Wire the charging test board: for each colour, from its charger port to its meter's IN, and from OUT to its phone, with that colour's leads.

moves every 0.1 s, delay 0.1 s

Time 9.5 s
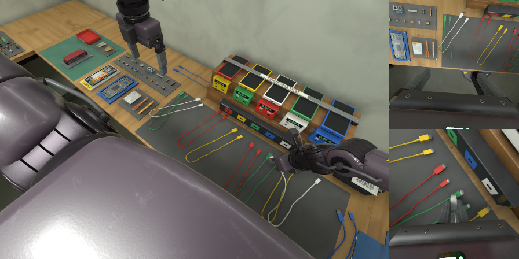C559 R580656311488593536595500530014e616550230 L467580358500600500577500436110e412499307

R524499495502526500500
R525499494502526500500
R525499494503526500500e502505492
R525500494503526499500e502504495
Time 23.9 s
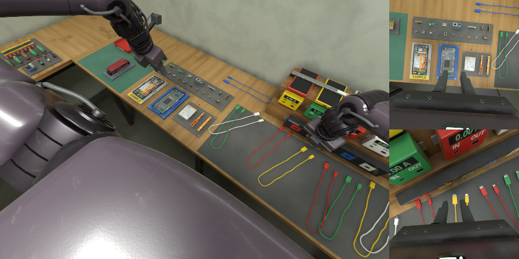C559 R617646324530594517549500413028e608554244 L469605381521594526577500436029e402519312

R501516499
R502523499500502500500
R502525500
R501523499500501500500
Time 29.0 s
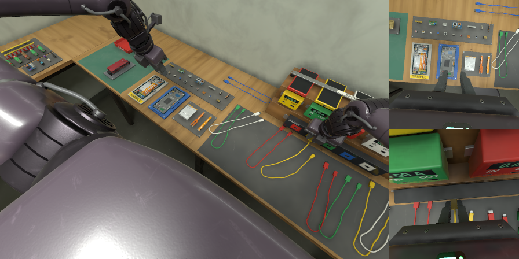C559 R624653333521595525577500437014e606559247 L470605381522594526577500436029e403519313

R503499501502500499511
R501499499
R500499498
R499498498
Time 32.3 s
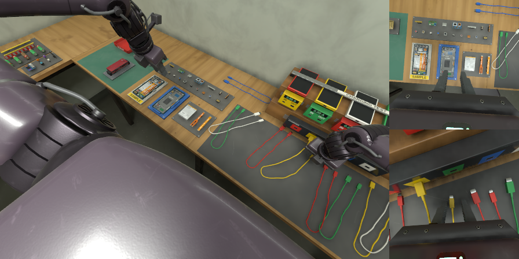C559 R624662315528594520560500420026e612562234 L469605381521594526577500436029e402519312

hold
hold
hold
R500490499
R498479499501500500500
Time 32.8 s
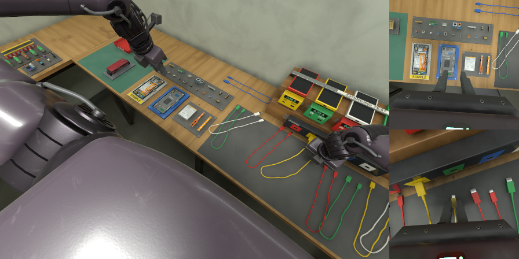C559 R624662315528594520560500420010e612562234 L469605381521594526577500436029e402519312

R490465503501498500500
R481458504500496500500
R469458508500494500500e499480507
R460464511500493501500e495483513
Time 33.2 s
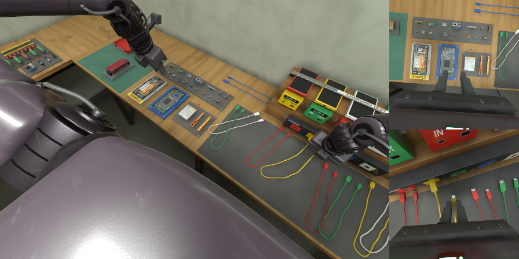C559 R620648316527594522562500422010e614556232 L469605381521594526577500436029e402519312

R454470513499492500500e492487519
R453476513499491500500e489489522
R459480512500491500500
R466484509501493500500
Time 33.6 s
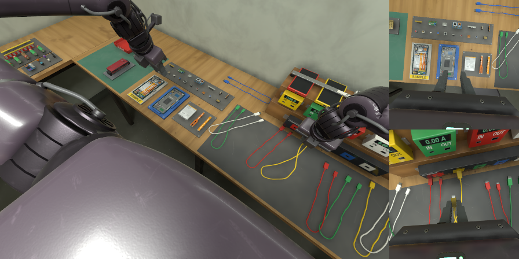C559 R601635322524594524571500430010e611550239 L469605381521594526577500436029e402519312

R476490505500495501500
R486494503500497501500
R495497501
R499499499
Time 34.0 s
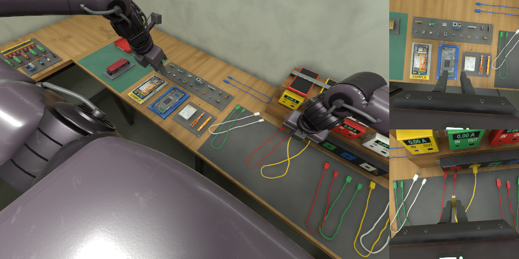C559 R590630325522594526577500436010e608548244 L469605381521594526577500436029e402519312

hold
hold
B503503500
B512511500
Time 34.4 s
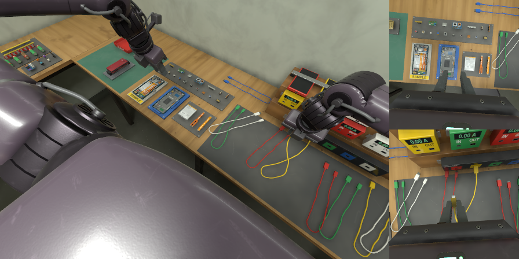C559 R590630326522594527577500436010e608548244 L469605381521594526577500436029e402519312

B524520501
B530525501
B529524501
B520517500
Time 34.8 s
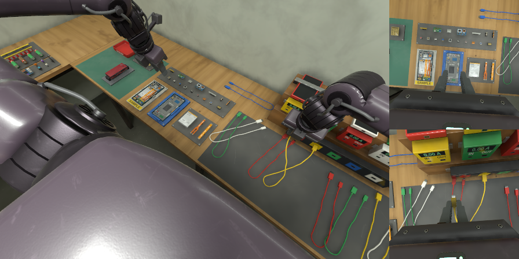C559 R590630326522594527577500436010e608548242 L469605381521594526577500436029e402519311

hold
hold
hold
hold
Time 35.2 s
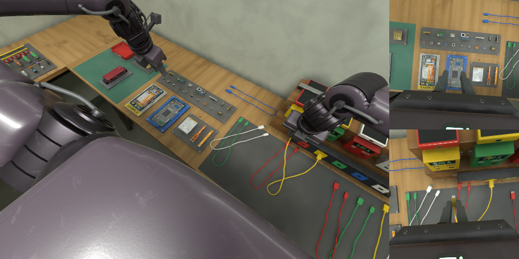C559 R590630324522594527577500436010e609548242 L469605379521594527577500436029e402518310

hold
hold
hold
hold
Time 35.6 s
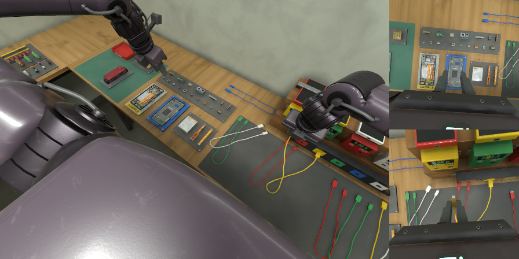C559 R590630326522594526577500436010e608548243 L469606381521594526577500436029e402519312

hold
hold
hold
hold
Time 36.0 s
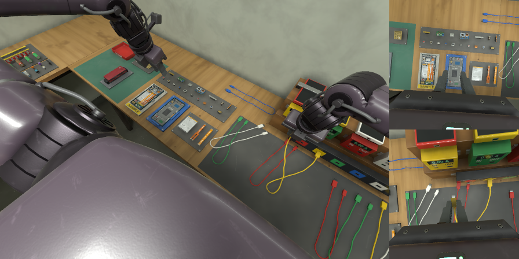C559 R590630326522594527577501436010e608548244 L469605381521594527577500436029e402519312

R498498505
R498494510
R498492520
R498494529
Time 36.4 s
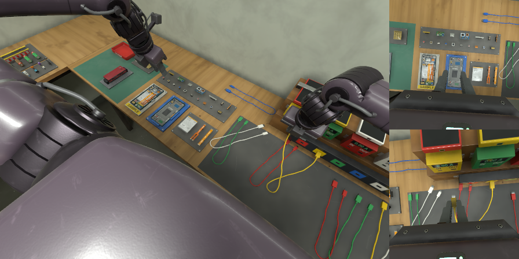C559 R589629329522594526577500436010e607547245 L469605381521594526577500436029e402519312

R501505528
R504516521
R505518511
R504513504
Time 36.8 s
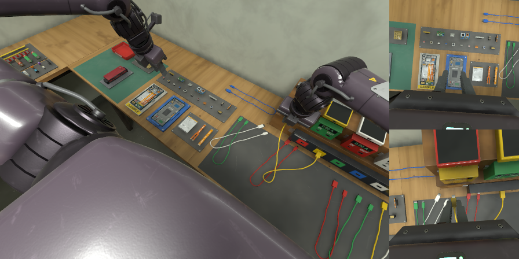C559 R590632340522594526577500436010e600549254 L469605381521594526577500436029e402519312

R503505501
R501501498
hold
hold
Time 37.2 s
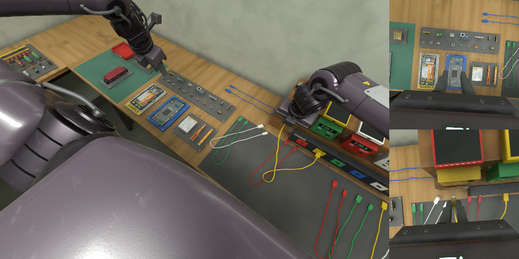C559 R591635341522594527577500436010e599551255 L469605381521594526577500436029e402519312

R502500503
R504500508
R505499509
R505499507500499499500
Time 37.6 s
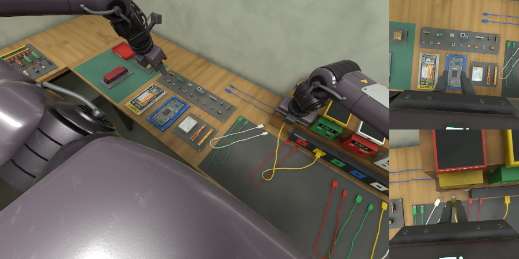C559 R592635344522594526577500436010e597552256 L469605381521594526577500436029e402519312

R504499505
R504499503
R503499502
R503499502
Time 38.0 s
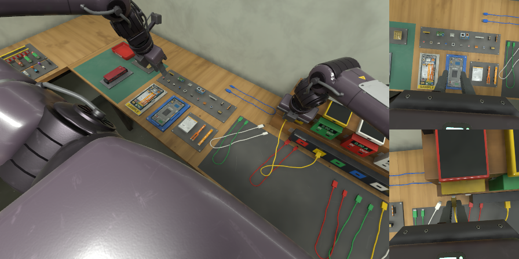C559 R594635347522594526577500437010e595552258 L469605381521594526577500436029e402519312

R504499502
R505499503
R506499505
R506499506
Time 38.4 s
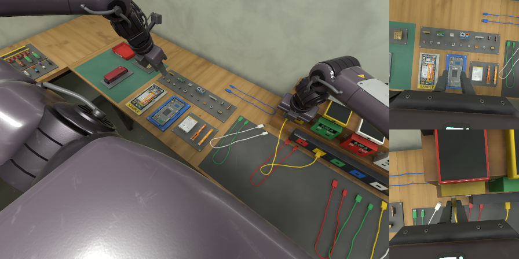C559 R595635348522594526578499437010e595552260 L469605381522594526577500436029e403519313

R507499507
R507499508
R506499506
hold
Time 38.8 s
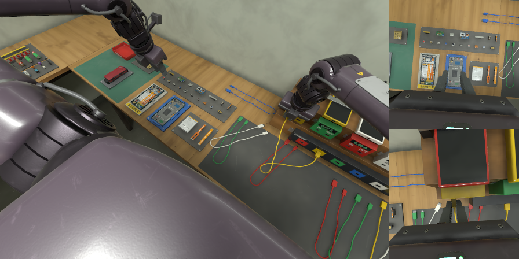C559 R596635349521595525577499437010e593552261 L470605381522594526577500436029e403519313

hold
hold
L501501499
L502504498499499499500e497507501
L504508495498498498500e496514503
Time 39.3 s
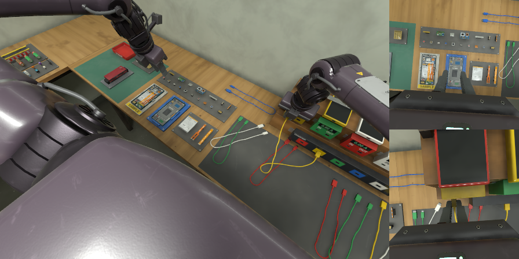C559 R596635349521595524577499437010e593552262 L470605381521594526577500436029e403519314

L506512493498497498500e494520504
L509515490498497498500e494524505
L515518486497498497500e497529508
L522519483496499498500e498533511
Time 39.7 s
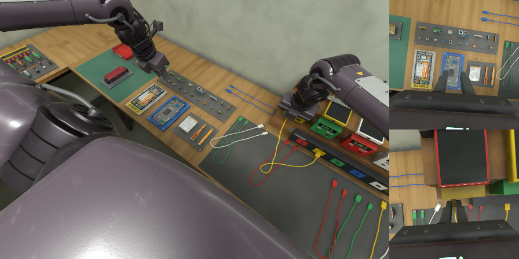C559 R596635349521595524577499437010e593552262 L472610378524594524579496439029e401527315

L528518482497501498500e504535515
L533516481498503498500e506535516
L536513480498504499500
L538509480500506501500
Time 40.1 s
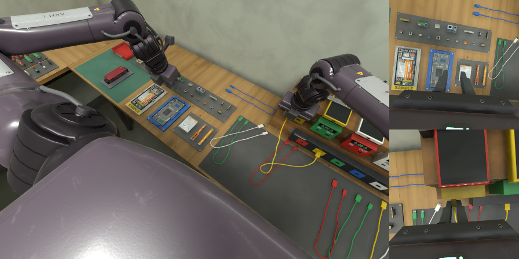C559 R596635349521595524577499437010e593552262 L483618371527594520578490439029e402542321

L537505481501508502500
L536501483502508502500
L532499486504508502500e521512519
L527497488505508502500e519500516
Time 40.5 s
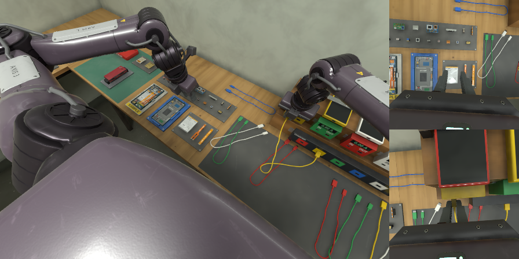C559 R596635349521595524577499437010e593552262 L499621362527595518572492431029e410554330

L521495491504507502500e516499513
L515497493503505502500e514501510
L509498497502503501500
hold
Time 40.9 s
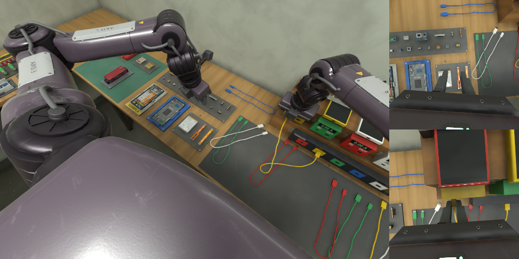C559 R596635349521595524577499437010e593552262 L508620358526594521564499423029e418555336

hold
L501500499
hold
hold
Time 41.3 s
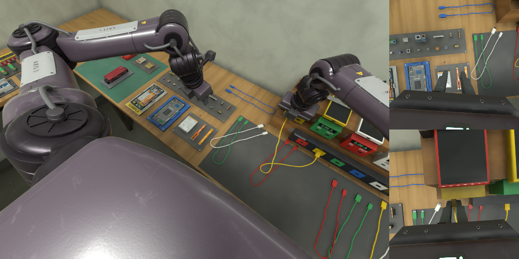C559 R596635349521595524577499437010e593552262 L509619358527594521563500423029e418555336

hold
L501500501
L501501502
hold
L501500500
hold
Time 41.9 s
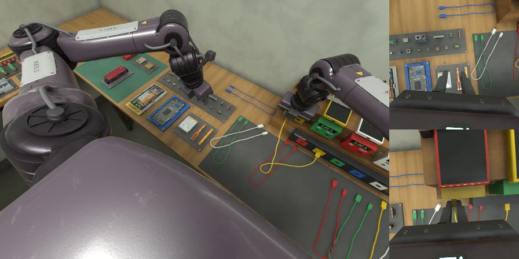C559 R596635349521595524577499437010e593552262 L509620358527594521563499423029e418555336

hold
R503499503503500500511
R500499500e507497494
R500499499
R499498498 L501499498
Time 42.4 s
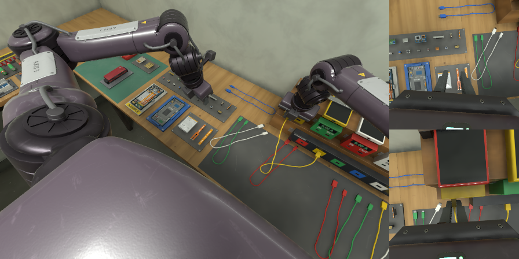C559 R595635348521594526577500437012e593551260 L509620358527594521563499423029e418555335

R497490494 L506502495501500500500
R498481487501502500500 L516506491
R507476473501505500500 L532512485e533507518
R516478462501509499500 L546518481e547504523
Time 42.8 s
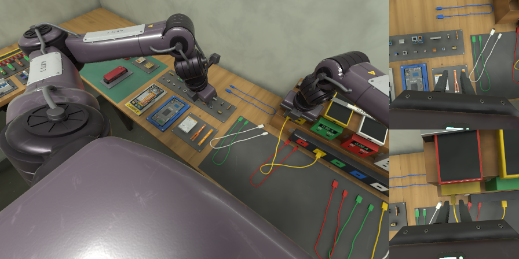C559 R595630345522594527576501435021e597549257 L514622355527594522563500423029e421556337

R524499458501511499500 L554521479e558502522
R527522460501511500503 L556522478e562506517
R521536470500509500500 L555523478e563512510
R512539481500506500500 L554523478500500500500e562516504
